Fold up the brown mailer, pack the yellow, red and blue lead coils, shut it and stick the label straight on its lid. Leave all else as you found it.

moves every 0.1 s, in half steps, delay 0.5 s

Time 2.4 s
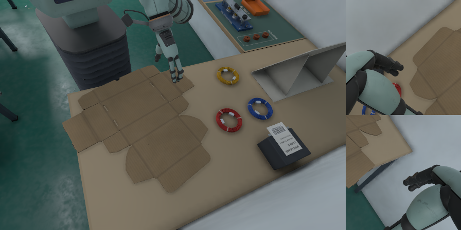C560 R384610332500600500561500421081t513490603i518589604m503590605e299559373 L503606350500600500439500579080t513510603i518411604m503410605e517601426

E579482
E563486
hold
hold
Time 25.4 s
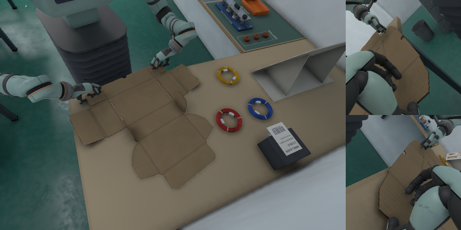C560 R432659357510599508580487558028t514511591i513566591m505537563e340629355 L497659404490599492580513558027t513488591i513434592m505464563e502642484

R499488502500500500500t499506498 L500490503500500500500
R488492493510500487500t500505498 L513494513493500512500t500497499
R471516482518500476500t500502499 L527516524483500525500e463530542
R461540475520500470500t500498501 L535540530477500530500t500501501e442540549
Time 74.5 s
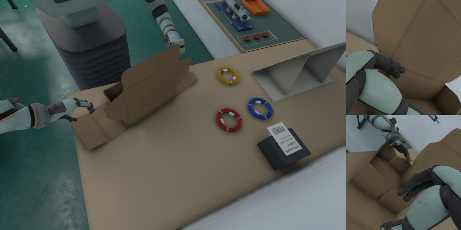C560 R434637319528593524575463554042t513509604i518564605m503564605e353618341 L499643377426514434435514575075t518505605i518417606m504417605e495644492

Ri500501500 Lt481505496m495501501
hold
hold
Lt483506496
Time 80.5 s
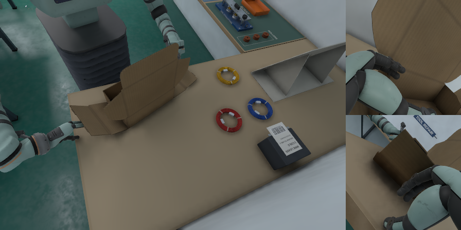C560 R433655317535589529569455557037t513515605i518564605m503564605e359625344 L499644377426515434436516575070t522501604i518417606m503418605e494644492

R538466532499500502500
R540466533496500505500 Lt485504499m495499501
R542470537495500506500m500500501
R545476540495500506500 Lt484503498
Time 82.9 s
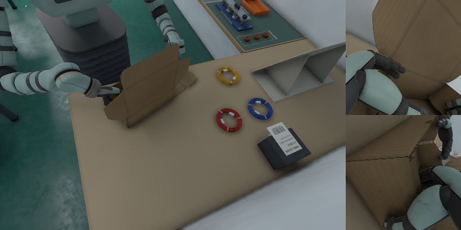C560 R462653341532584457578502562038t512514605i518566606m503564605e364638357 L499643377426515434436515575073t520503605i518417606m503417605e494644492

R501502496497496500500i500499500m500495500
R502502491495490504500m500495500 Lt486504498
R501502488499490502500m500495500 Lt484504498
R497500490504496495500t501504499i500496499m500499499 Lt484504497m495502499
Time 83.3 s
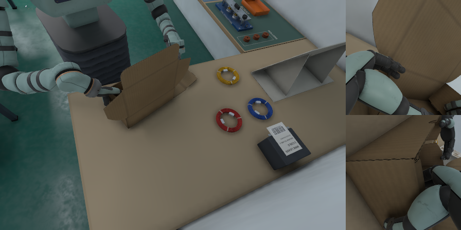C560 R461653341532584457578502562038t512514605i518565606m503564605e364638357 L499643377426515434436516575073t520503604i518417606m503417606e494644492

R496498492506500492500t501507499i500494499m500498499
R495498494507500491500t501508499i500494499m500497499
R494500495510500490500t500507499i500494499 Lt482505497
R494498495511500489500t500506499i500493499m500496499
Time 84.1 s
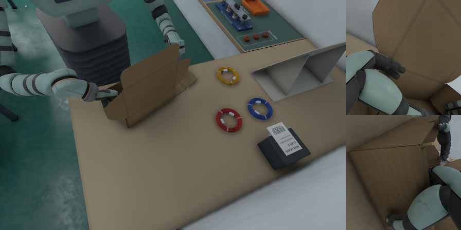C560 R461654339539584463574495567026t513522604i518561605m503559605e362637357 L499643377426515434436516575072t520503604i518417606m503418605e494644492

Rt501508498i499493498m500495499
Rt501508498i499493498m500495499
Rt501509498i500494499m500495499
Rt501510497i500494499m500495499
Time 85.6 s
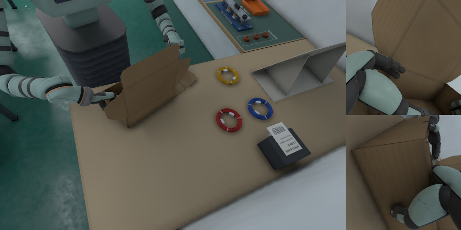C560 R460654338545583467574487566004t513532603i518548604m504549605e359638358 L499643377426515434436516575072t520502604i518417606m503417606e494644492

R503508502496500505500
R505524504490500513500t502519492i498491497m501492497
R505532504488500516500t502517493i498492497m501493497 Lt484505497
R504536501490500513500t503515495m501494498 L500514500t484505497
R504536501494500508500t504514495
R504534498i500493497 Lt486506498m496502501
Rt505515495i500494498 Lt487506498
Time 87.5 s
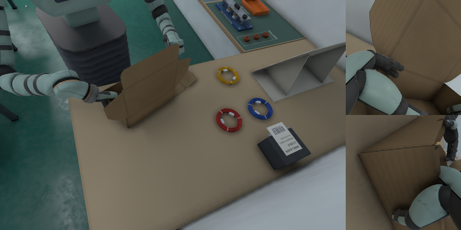C560 R460656339534585460575500566005t508528604i517545603m504546604e362637356 L497642376426515434436515575080t516508603i518412604m500411606e495644492

L543510526517498501500t507496503
L537524521510498500500t506497502
L521520511
hold
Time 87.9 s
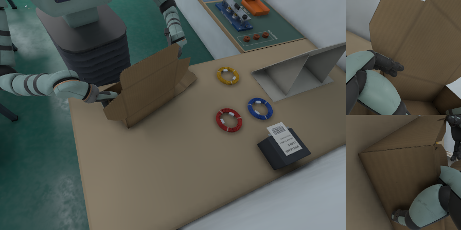C560 R460657339534585460575501566005t509528604i517545603m504546604e362637356 L502637379428522435434507575080t504514600i518412605m502410605e509633497

Lt501500500
L501500496
L501502496
L495522494
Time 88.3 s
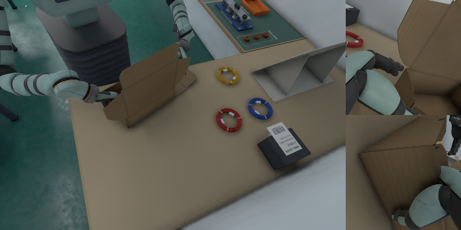C560 R460657339534585460575501566005t509528604i517545603m504546604e362637356 L509641385429528436433500574080t512511603i518412605m503410605e512629502

L489546489502502501500
L476544479
L464530468
L459516461
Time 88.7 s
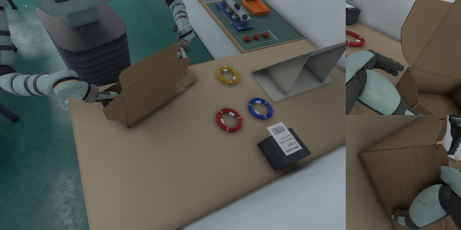C560 R460657339534585460575501566005t509528604i517545603m504546604e362637356 L509641385429528435433500574080t513510603i518412605m503410605e512629502

L459506458e492516468
L458502460e483522467
L456502459
L464500465
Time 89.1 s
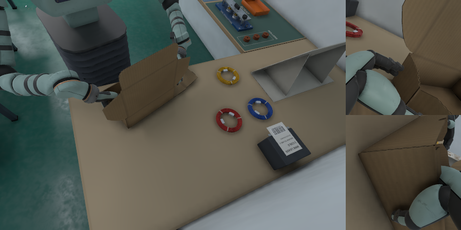C560 R460657339534585460575501566005t509528604i517545603m504546604e362637356 L504649381428527436434500575080t513511603i518412605m503410605e507634497

L475500473i500498499
L495500494
L516500512
L536498528i500498499
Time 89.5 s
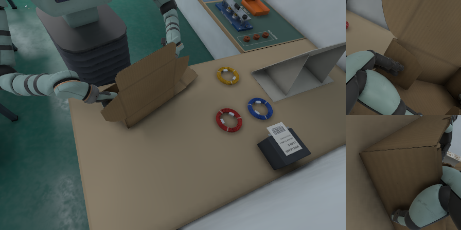C560 R460657339534585460575501566005t509528604i517545603m504545604e362637357 L495650372428527436434500575080t513510603i518412605m503410605e504639490

L551496542
L557496547
L557496547
L537496531
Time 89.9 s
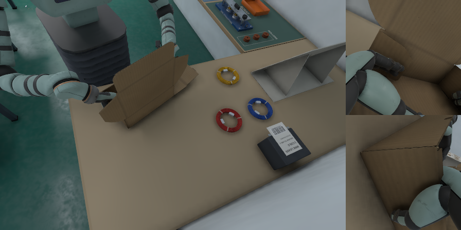C560 R460657339534585460575500566005t509528604i517545603m504545604e362637357 L493650371428528436434500575080t513510603i518413605m503411605e503640489

L513498510
hold
hold
hold
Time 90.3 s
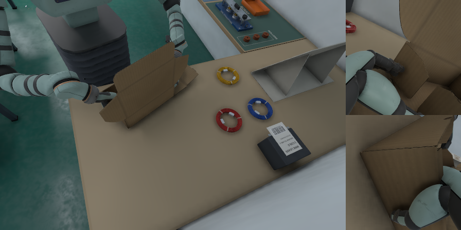C560 R460657339534585460575501566005t509528604i517545603m504545604e362637357 L505649381428528436434500575080t513510603i518414605m503410605e510632498

L500498497
hold
hold
hold
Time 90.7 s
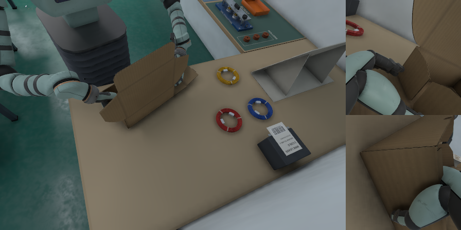C560 R460657339534585460575501566005t509528604i517545603m504545604e362637357 L506649383428528436434500575080t513510603i518414605m503410605e509632499

hold
hold
hold
hold
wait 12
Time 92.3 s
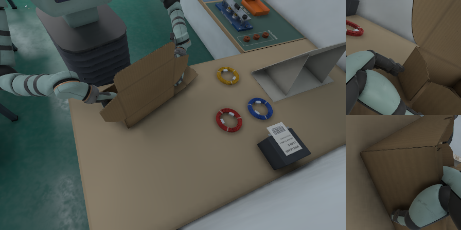C560 R460657339534585460575501566005t509528604i517545603m504545604e362637357 L506649383428528436434500575080t513510603i518414605m503410605e509632499

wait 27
R501522496t503510497i500498499 L525474520495512484500t500492501i500502500m500504500
R501520496t501502500i500499500m500499500 L548450542488526466500t500486501i500507500m500510500
R502516497t500499500i500501500m500501500 L544452541486534456500t500485501i500509500m500513500
R502510497t500499500i500501500m500502500 L534464528484536455500t500488500m500512500
R499494494500498497500t500499500i500502500m500503500e502504504 L527472521484536455500t500488500i500507499m500512500
R499472494503498500500t500499499i500503500m500503500 L522476517485536453500t500493500i500509499m500512500
R501446496513500510500t501494500i500509501m500509501 L519476517484538452500t500493500i500510500m500510500
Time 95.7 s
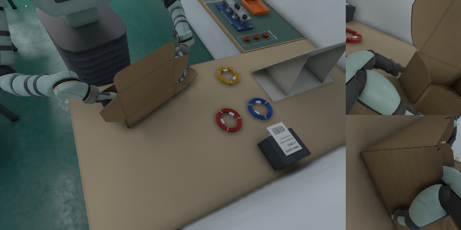C560 R460657339534585461575500566006t509527604i517545603m504545604e362637356 L512644388426534442442511580075t513504604i517418606m503414605e510630502

R500428500524500521500t502494500i500509502m500510501 L518476522484538452500i500505500m500505500
R500424500529500525500t503496501i501508502 L520484523485536453500t499500500i501500500m500499500
R503428500530500526500 L523490520485536453500t500492499i500505499m500503499
R511450509529502525500i501503500 L522500517485536453500t500499500i500503500m500502500
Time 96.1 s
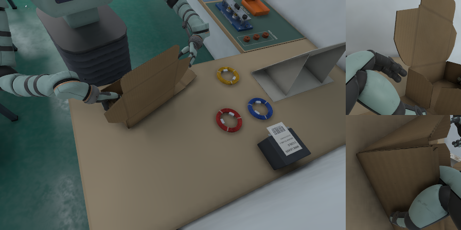C560 R461655338534586462574500567010t509525604i517547603m504548604e363636355 L518639394428555457474536590048t513489605i517428605m503430605e514628499

R520472523526504522500i500502500m500501500 L522508517485536453500t500493499i500505500m500503500
R532488537524504521500t501500500 L524514518485538453500t500502500i500500501m500500501
R540500546522504517500e562490505 L524522518484536455500i500499500
R543526546513502510500e553516520 L519548515488526466500
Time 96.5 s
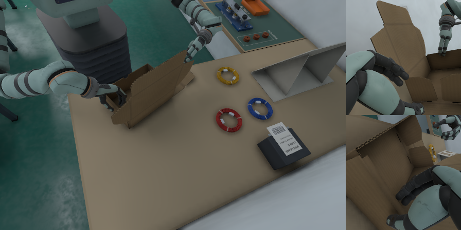C560 R461639338517597480575500567025t512520604i517557605m504558605e370621341 L524636399442574468516549586040t513486604i518433605m503434605e520623494

R539556541 L511568511493518477500
R528576529 L504546505497510488500
R515580517 L499512502
R504552508
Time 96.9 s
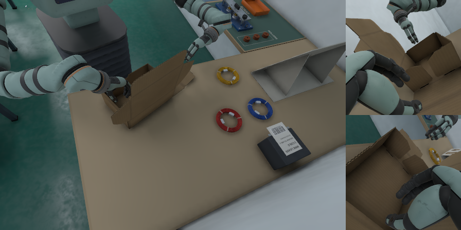C560 R467637346501600499577500564026t512520605i517559605m504558605e382615338 L530640402462588471555546569035t513483604i518437606m503436605e523621490

hold
hold
L497498500
R497498500
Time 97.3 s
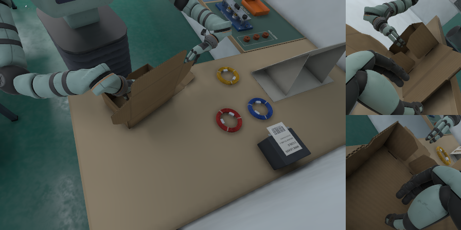C560 R474652352499600501577500564026t513520605i517559605m504559605e388623344 L533650404469591471566542562036t513485604i518436605m503436606e521624488

hold
R494498501
L496496502
R494496501
hold
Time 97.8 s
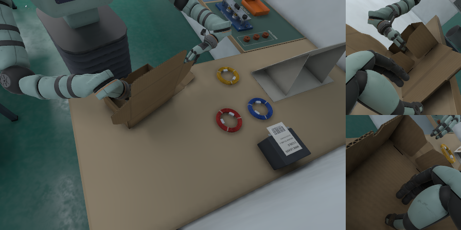C560 R474654353500600500577500564026t513520605i517559605m504559605e388624345 L532650404469591471566542563036t513485604i518436605m503436606e521624488

L497496500
hold
R495478496
R486438489500496500500
R474414478500492500500
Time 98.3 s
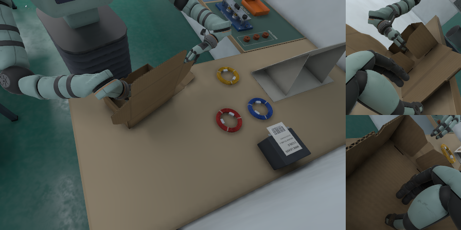C560 R474654353500600500577500564026t513520605i517559605m504559605e387624345 L532650404469591471566542563036t513485604i518436605m503436606e521624488

R461420462500494500500
R451442452493496492500e462478478
R448474447482494481500
R454510455471494472500
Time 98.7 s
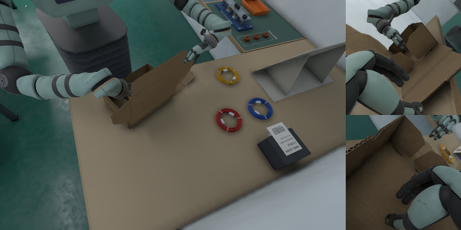C560 R473648352500600500576500565026t513520605i517559605m504559605e387621343 L532650404469591471566542563036t513485604i518436605m503436606e521624488

R469538471466496466500
R483558487464498465500
R491572498461500465500
R495560504469500471500e466572580
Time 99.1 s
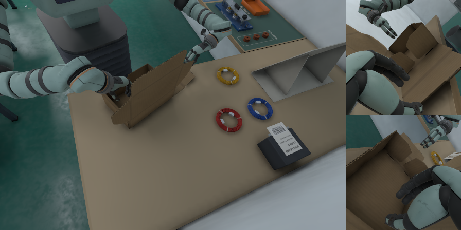C560 R463636341507600493573500569026t513520605i517559605m504559605e377616337 L532650404469591471566542563036t513485604i518436605m503436606e521623488

R496528505484500485500
R498506503
hold
hold
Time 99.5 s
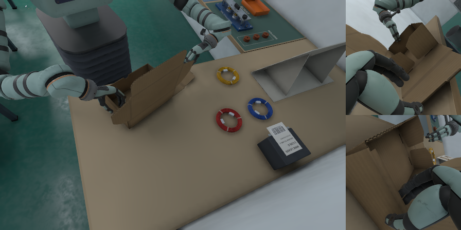C560 R460648336532589467571500570026t513520605i517559605m504559605e365632350 L532650404469591471566542563036t513485604i518436605m503436606e521623488

hold
hold
hold
R499496502
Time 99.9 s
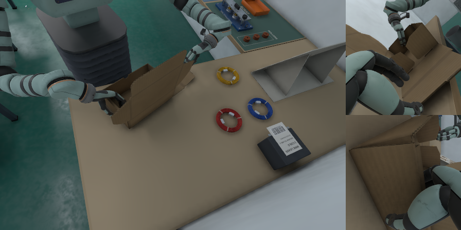C560 R460652337538584461571500570026t513520605i517559605m504559605e362636356 L532650404469591471566542563036t513485604i518436605m503436606e521623488

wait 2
R499502502t500503500i500499501m500499501
R499506502t500506500i500496501m500496501
R497508500i500496500
R497506500t500505500i500493500m500494500
Rt500505500i500493500m500494500
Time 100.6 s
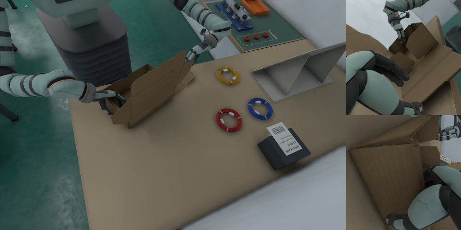C560 R460652337538584461571500570026t513520605i517559605m504559605e363636356 L532650404469591471566542563036t513485604i518436605m503436606e521623488

R499500502t500505500i500494500m500494500
Rt500505500i500493500m500494500
R497502500t500501499i500497499m500499499
R498512499t501507498i500494498m500498499
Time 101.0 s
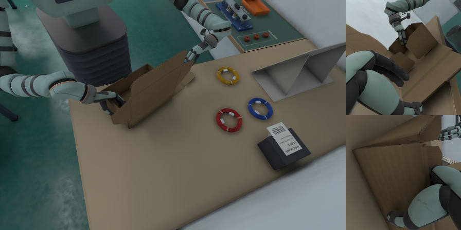C560 R460654337538584461571500570017t513525605i517555606m504555606e362637357 L532650404469591471566542563036t513485604i518436605m503436606e521623488

R498520499t502513495i500492496m500497498
R497522500t502517494i500490496m500495498
R497526500i500492497
R498528499i499491496
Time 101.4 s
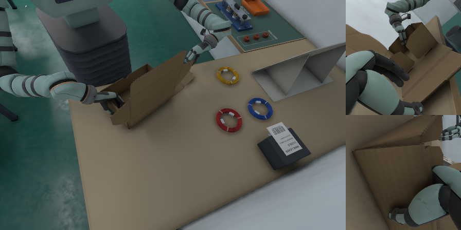C560 R460654337538584461571500570008t513528605i517548606m504549606e362637357 L532650404469591471566542563036t513485604i518436605m503436606e521623488

hold
R500526497i499492497
R498526496
hold
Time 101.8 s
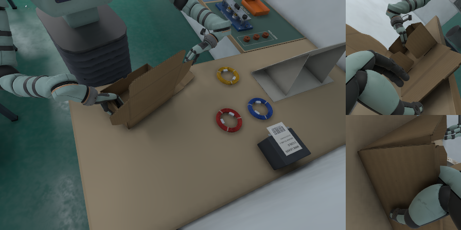C560 R460656337537585462572500570005t510529604i518545604m504546604e363637358 L532649404469591471566542563036t513485604i518436605m503436606e521623488

hold
L493454492504488518500t500503500i500498500m500498499
L487418485507478536500t500509500i500492500m500492499
L476432482509472545500t500514500i500487500m500487500
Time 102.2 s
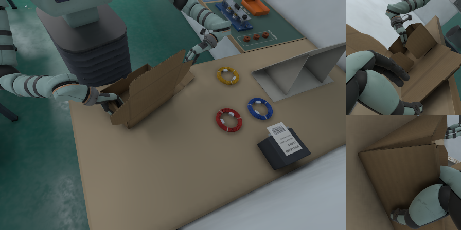C560 R460657337536585462572501569005t510528604i517545604m504546604e363637357 L532650404469591471566542563036t513485604i518436605m503436606e521623488

L469460478509468550500t500518500i500484500m500483500
L463478476510468553500t500518499i500485500m500482500
L460486477510468553500t500513499i500490500m500487500
L460488477509466550500i500493499
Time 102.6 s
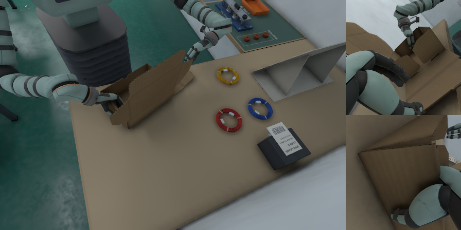C560 R460657337536585462572501569005t510528604i518545605m504546604e363637357 L530641403460587471554548569041t513487604i518433605m503434605e523621489

L460490477509466550500m500497500
L458492475510468553500
L456494471510468553500
L454496465509466550500
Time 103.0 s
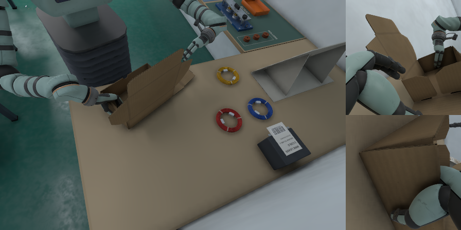C560 R460657337536585462572501569005t510528604i518545605m504546604e363637357 L522635398437569464515556582080t513508604i518414605m503413605e518625493

L451500455509466550500
L449504448510468553500
L449510445509468550500
L457524451506476535500
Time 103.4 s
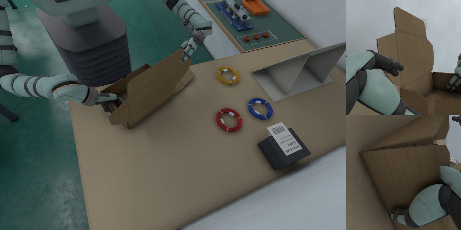C560 R460657337536585462572501569005t510528604i518545605m504546604e363637357 L513632393425545451472546584080t513510603i518411604m503411605e510632499

L467538464503486520500
L482540478
L492534491
L498530496
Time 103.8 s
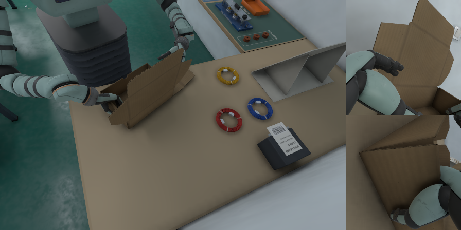C560 R460657337536585462572501569005t510528604i518545605m504546604e363637357 L502633382427520434438522575080t513510603i518411604m503410605e506635499

L500528497
L500518497t495501499
L498512496
Lt489504499
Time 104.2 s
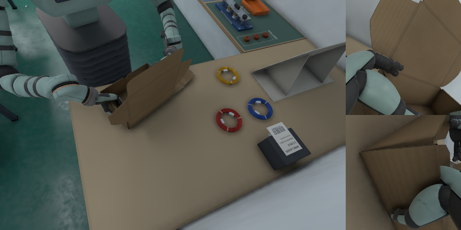C560 R460657337536585462572501569005t510528604i518545605m504546604e363637357 L497641377430514430432516571080t513510603i518411604m503410605e499640495

Lt488506498
Lt486507498
Lt488497500m497506500
Lt489487500m496511500
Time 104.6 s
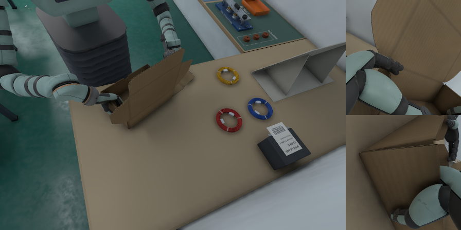C560 R460657337535585461572501569005t510528604i518545605m504546604e363637357 L497643377430514430432516571080t523507604i518411604m506410605e496642495

Lt489486500
R498522496 L500506497t491491500m496505500
Lt493500501m495499500
Lt493506499m495495500
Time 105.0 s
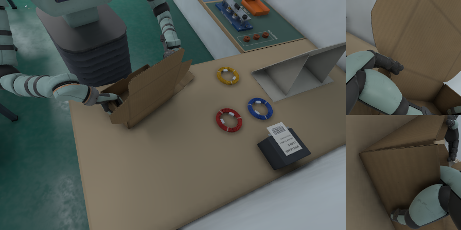C560 R460657337535585461572501569005t510528604i518545605m504546604e363637357 L497644377430514430432516571080t523508604i518411604m507410605e497642495

Lt491513497m496493499
L500508497502500501500
hold
hold
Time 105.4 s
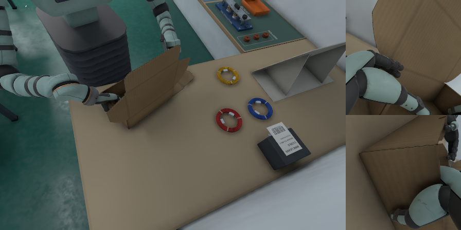C560 R460657337535585461572501569005t509528604i518545605m504546604e363637357 L497644377430514430432516571066t519493607i518411604m506417605e496642495

hold
hold
hold
hold
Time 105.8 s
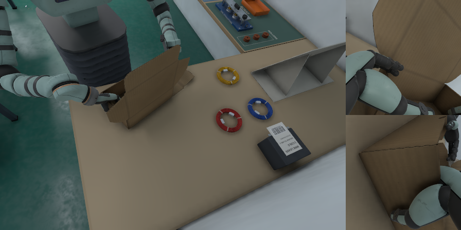C560 R460657337536585461572501569005t509528604i518545605m504546604e363637357 L497644377430514430432516571075t521499606i518411604m505411604e497642495

hold
R501520496t502509497i500496498m500499499
R501518496t500501500i500500501m500499500
R501516496t500499500i500501500m500501500
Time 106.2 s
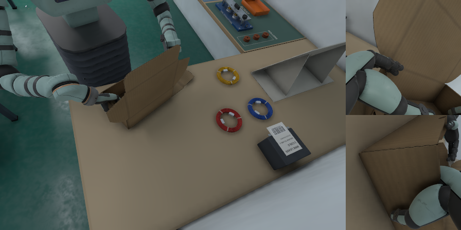C560 R460657337536585461572501569005t509528604i518545605m504546604e363637357 L497644377430514430432516571076t521500606i518411604m505411604e497642495

R501514496t500499500i500502500m500502500
R501512496t500499499i500503499m500503500
R499508494t500498500i500504500m500504500 L497508498
R499492494500496497500t502493500i500511501m500510501 L490506490
R501470496503498500500t503493500i500510501e505492486 L482504484
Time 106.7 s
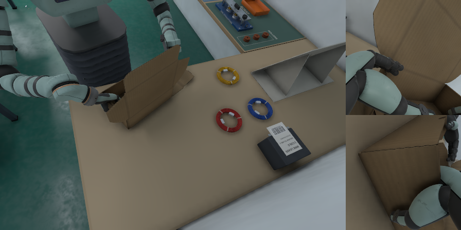C560 R460657337536585462572501569007t509526605i518545605m504546604e363637357 L497644377430514430432516571076t521500606i518411604m505411604e497642495

R502446497513498510500t503496500i500508501m500508501e519470462 L481498483
R502430497523498520500i500504500 L483488487
R502422497528500526500t501501500 L496472499504500501500t491501499m497502500e557462501
R504426501528500529500 L510460513508500499500t494496500m499503500e567448514
